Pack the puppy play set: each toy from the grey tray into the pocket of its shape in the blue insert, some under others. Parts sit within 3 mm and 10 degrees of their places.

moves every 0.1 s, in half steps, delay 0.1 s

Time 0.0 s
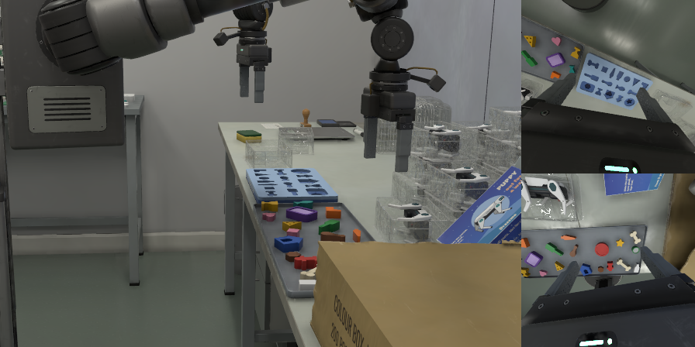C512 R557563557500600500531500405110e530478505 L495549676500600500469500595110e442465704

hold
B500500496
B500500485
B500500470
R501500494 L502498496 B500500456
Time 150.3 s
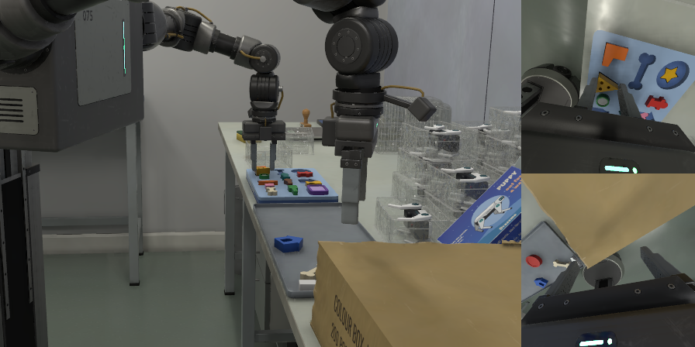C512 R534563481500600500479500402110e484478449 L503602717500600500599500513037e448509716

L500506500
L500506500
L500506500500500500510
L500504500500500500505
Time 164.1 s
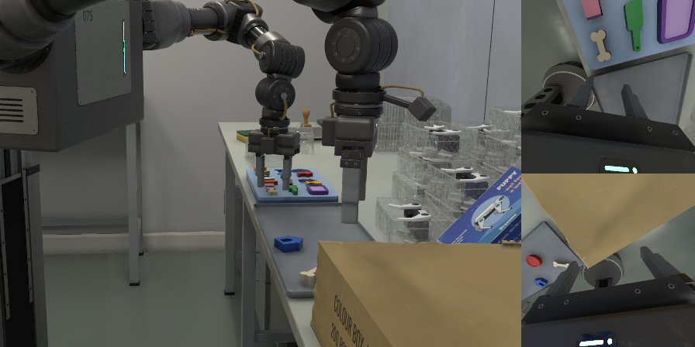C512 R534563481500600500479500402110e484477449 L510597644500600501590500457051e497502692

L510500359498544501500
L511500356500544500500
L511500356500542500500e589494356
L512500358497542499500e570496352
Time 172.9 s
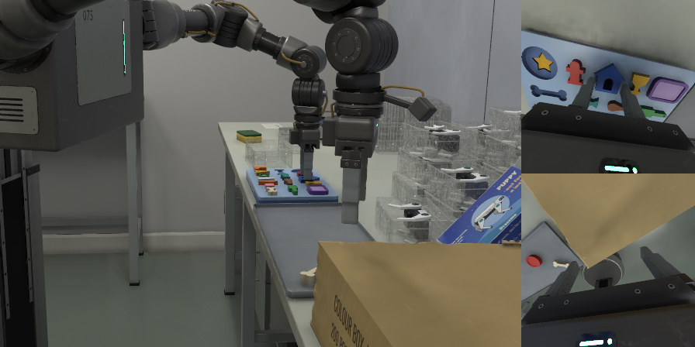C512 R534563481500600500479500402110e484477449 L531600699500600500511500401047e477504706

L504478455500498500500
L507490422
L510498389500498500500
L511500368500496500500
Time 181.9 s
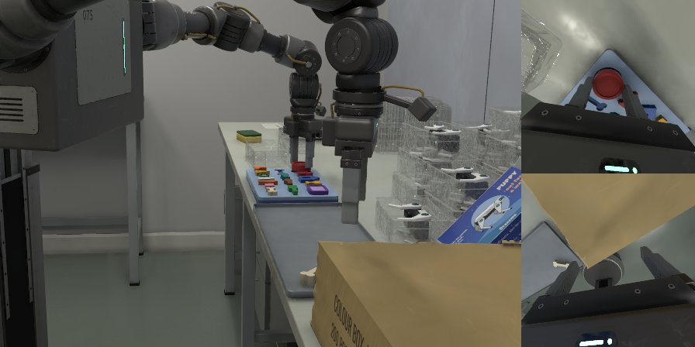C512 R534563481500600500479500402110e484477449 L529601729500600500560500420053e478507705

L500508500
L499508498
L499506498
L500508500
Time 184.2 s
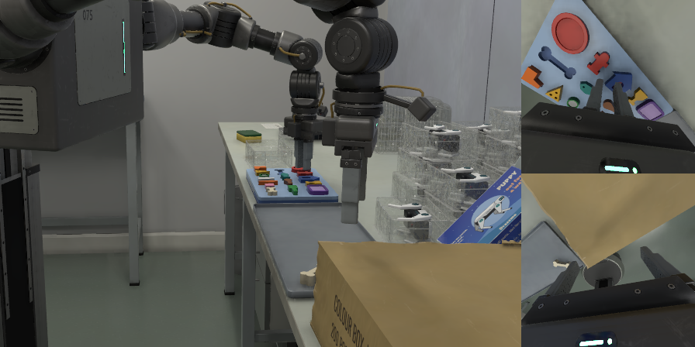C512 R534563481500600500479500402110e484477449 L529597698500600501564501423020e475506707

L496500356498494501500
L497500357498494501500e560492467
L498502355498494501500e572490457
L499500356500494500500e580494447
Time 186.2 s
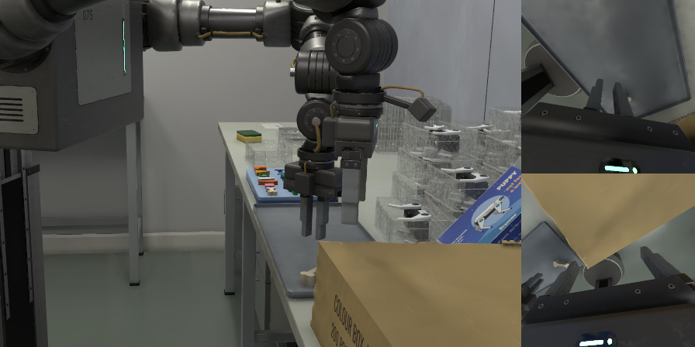C512 R534563481500600500479500402110e484478449 L526598553499600500579501439020e527502605

L497504421
L500506455500498500500
L502508480
L501508494
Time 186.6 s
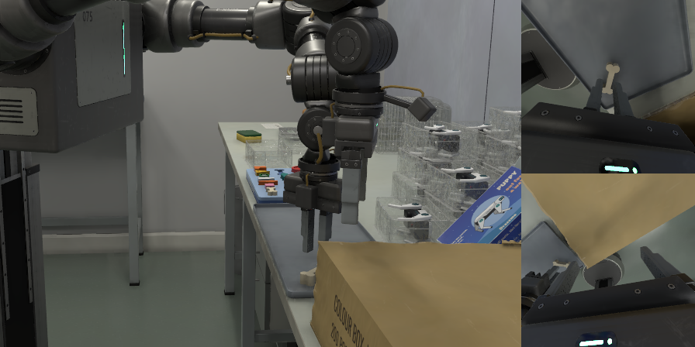C512 R534563481500600500479500402110e484478449 L526599539499600501581501441020e524504593

L500506500
hold
hold
hold
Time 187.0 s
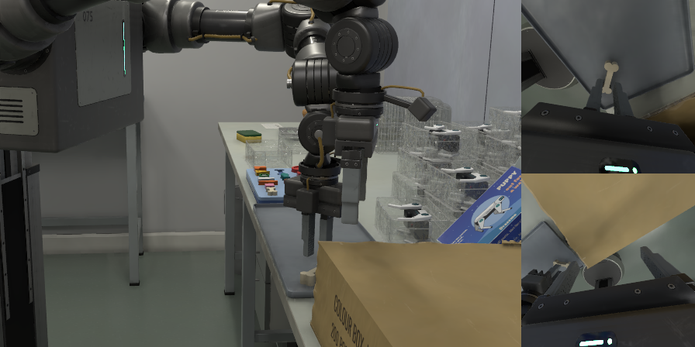C512 R534563481500600500479500402110e484478449 L526600538500600500581501441020e524505593

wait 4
L500508500
L500518500
L500526500
L500526500
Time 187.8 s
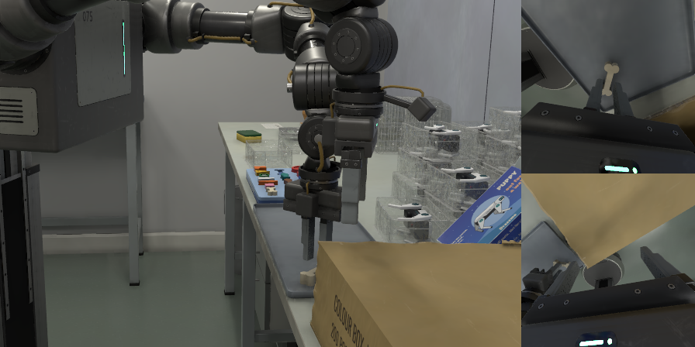C512 R534563481500600500479500402110e484478449 L526603538500600500581501441020e524507593

L499524498
L499518498
L500510500
L500504500499498498480
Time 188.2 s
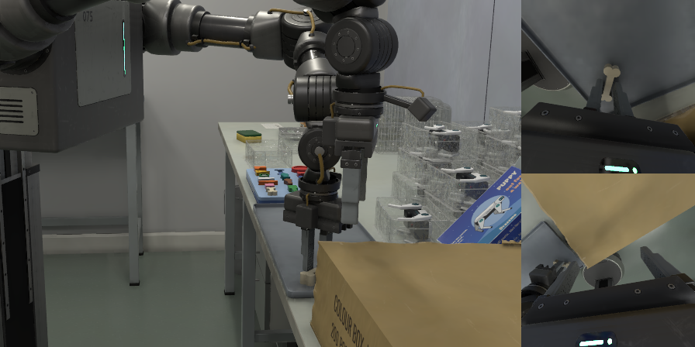C512 R534563481500600500479500402110e484478449 L526606538499600500581501441020e523510592

hold
hold
hold
hold
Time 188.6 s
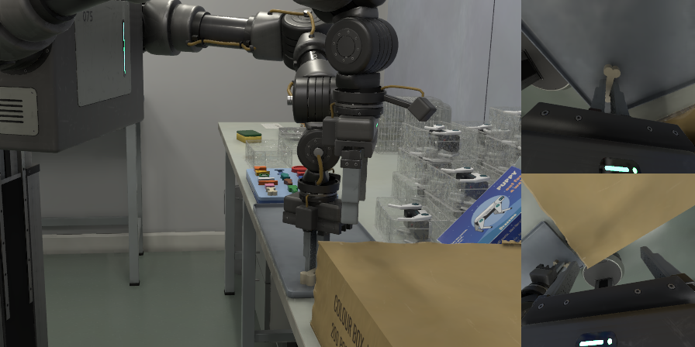C512 R534563481500600500479500402110e484478449 L526607538500600500581500442010e523510592

L500494500
L500486500
L499472503
L500464507
L498460520500498500500
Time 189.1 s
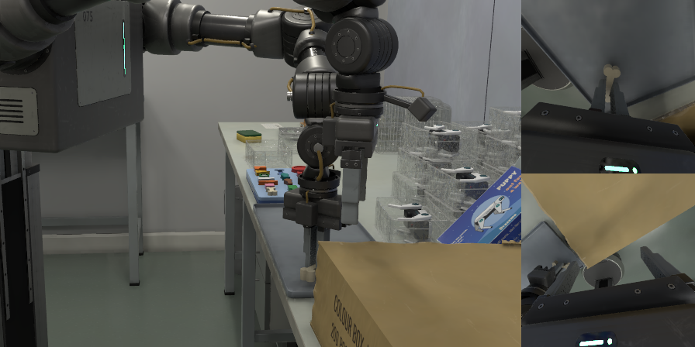C512 R534563481500600500479500402110e484478449 L526603538500600500581500442010e524507594

L499466539501496502500
L498474568501492502500e518474566
L494486596500490500500
L492494619500486500500
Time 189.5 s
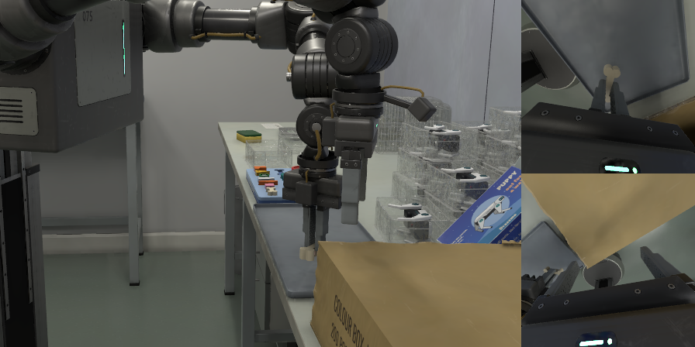C512 R534563481500600500479500402110e484477449 L526597548500600500583500445010e527502606

L491498631501486502500
L492498640501484502500
L492500640500484500500e492494640
L491500643500484500500e480490636
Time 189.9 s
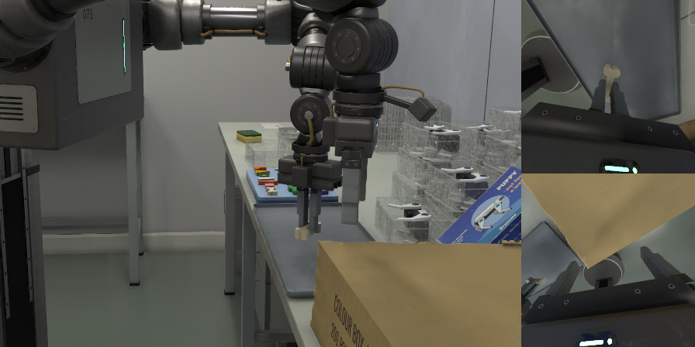C512 R534563481500600500479500402110e484478449 L524596575500600500589500454010e528502634

L490500641501484502500
L490500641501484502500
L491500643501484502500
L493500642500484500500
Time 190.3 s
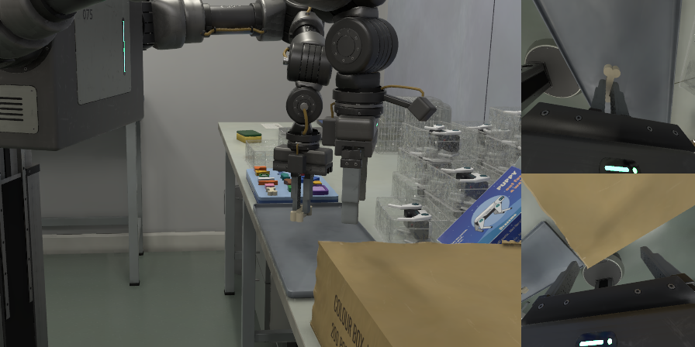C512 R534563481500600500479500402110e484477449 L522596604500600500593500464010e519501662

L491500643500482500500e420500631
L490500641500484500500e412496619
L490500641503484501500
L493498642503484501500
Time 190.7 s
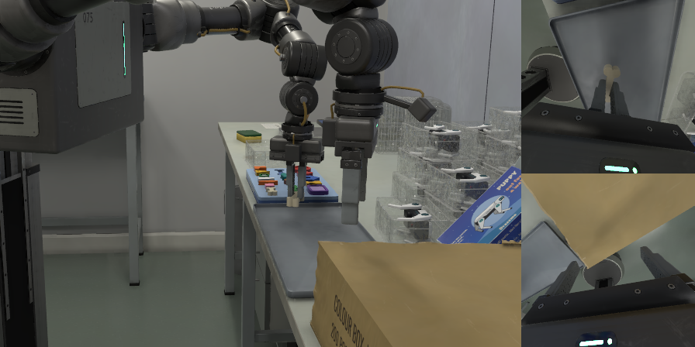C512 R534562481500600500479500402110e484477449 L521596633500600499597500475010e502501688

L491500643500482500500
L492500640500484500500
L491500643502484499500
L493500642502484499500
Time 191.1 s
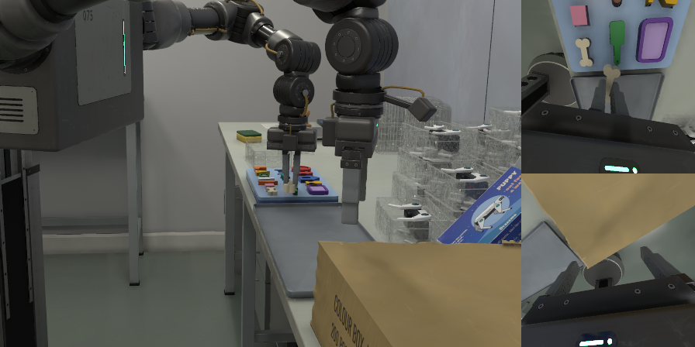C512 R534563481500600500479500402110e484478449 L519596662499600499599501487010e479504705

L492500640502482499500
L492500640502484499500
L493500639502484499500
L493498639503484501500
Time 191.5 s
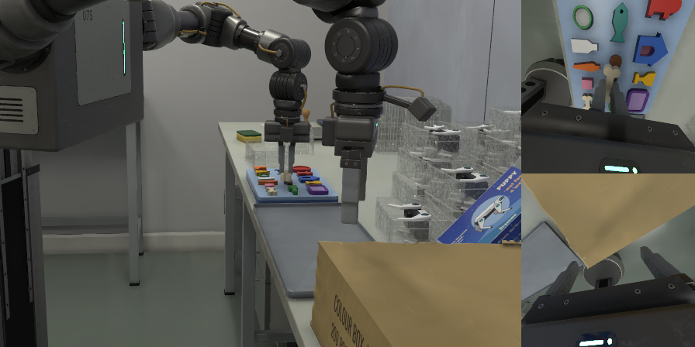C512 R534563481500600500479500402110e484478449 L517596691500600499600500498010e463507712

L494500636503484501500
L495502619502486499500
L496506602502488499500
L498508572502492499500
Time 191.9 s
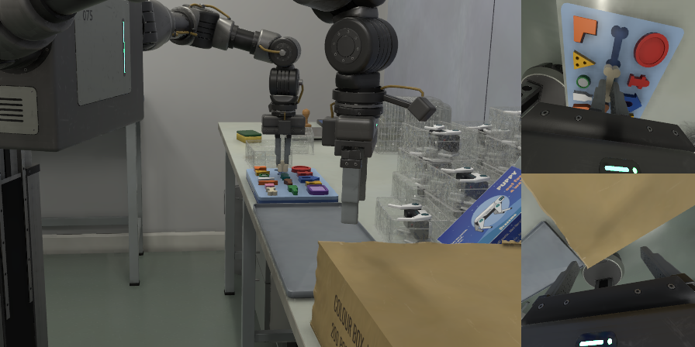C512 R534563481500600500479500402110e484478449 L515597714500600499600501508010e459507713

L500512545503494501500
L503512519
L503512508
L501508502
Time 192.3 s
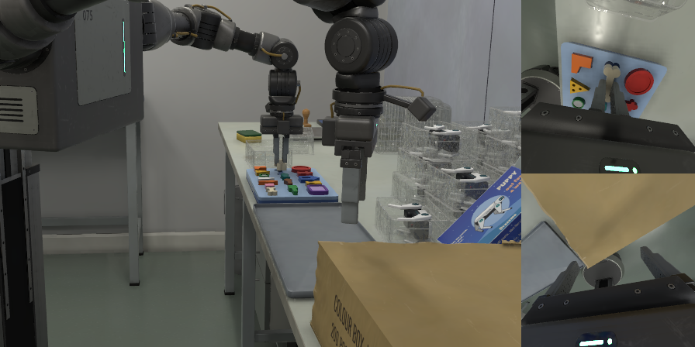C512 R534563481500600500479500402110e484478449 L515599725499600500599501513010e461508713

L500506500
hold
hold
hold
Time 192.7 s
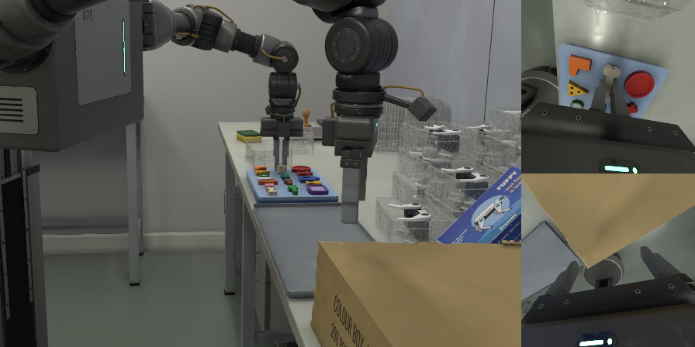C512 R534563481500600500479500402110e484478449 L515600726500600500599500512010e461508713

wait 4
L502500499
L501504497
L501506497
L499508498
L500508500
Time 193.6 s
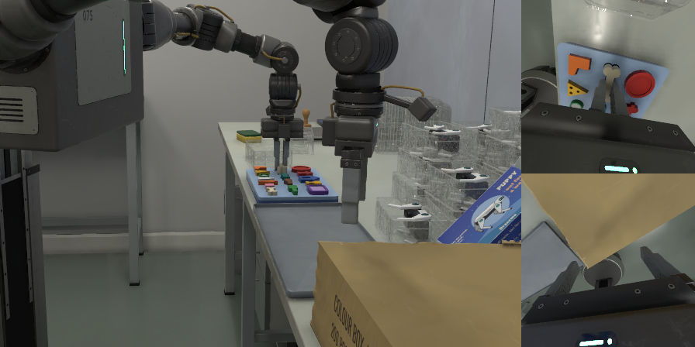C512 R534563481500600500479500402110e484478449 L515601725499600500599501512010e462508712

L500508500
L500508500
L500508500
L500506500500500500510
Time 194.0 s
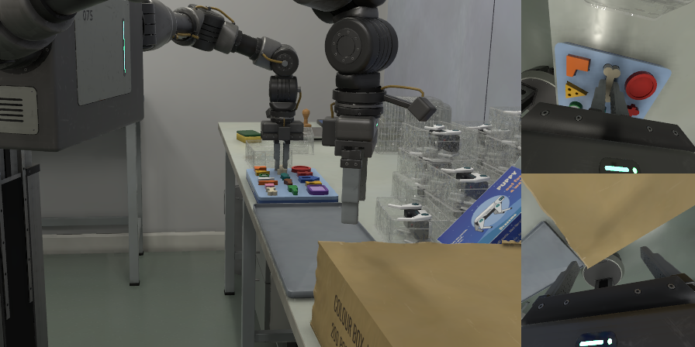C512 R534563481500600500479500402110e484478449 L515603725499600500599501513010e462508712

L500502500500500500505
hold
hold
hold
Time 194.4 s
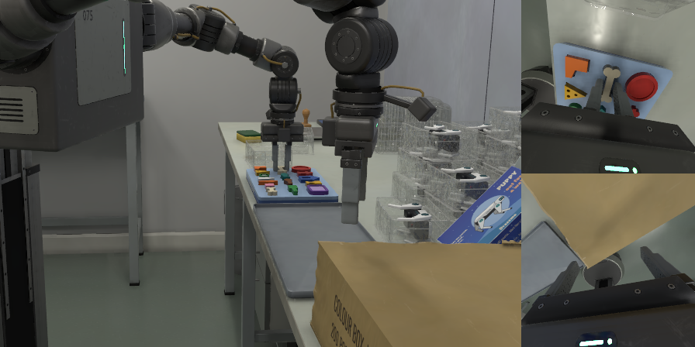C512 R534563481500600500479500402110e484478449 L515604725499600500599501513015e462508712

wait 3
L498492501
L497482499
L494466499
L488452496500500500540
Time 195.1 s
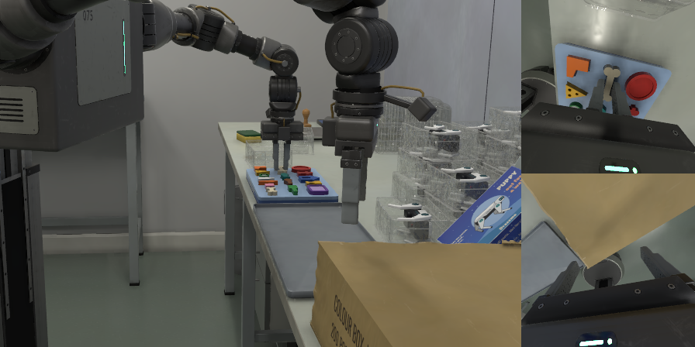C512 R534563481500600500479500402110e484478449 L515601725499600500599501512015e460508713

L469440489500500500540
L452436483500500500540
Re501500502 L447446484500500500537e439492512
Re500500500 L455460486e453480508
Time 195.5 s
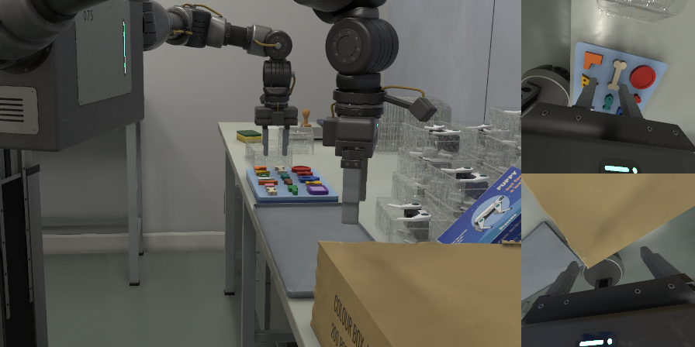C512 R534563481500600500479500402110e484478449 L508589723500600500599500512055e449507715

L462470489e461472506
L466470488e464472504
L464468487e463470502
L443458481e442458501
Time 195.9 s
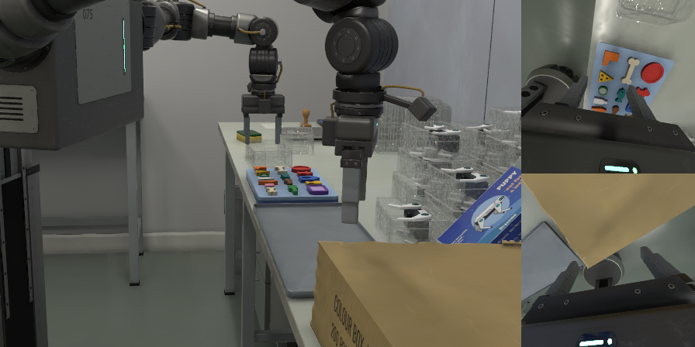C512 R534563481500600500479500402110e484477449 L501583721500600500599500513070e441501716

L418442476e418438497
L409436472e413418489
L418440471e422408481
L436456477e441420478
